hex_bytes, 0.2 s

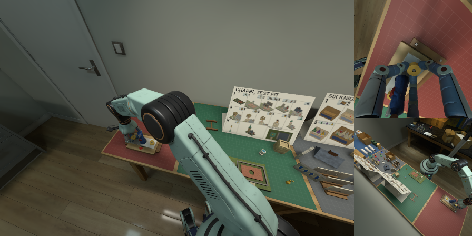R -263 601 400, 0 100 -1, 20 1 98, 23, tips 0 -18 146, 18 11 146, -17 11 147. Base. Camera 656, 0 73 68, 100 0 0

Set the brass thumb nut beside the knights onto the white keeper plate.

800800800800800800D237F377E8248C285D84D769853834800800800
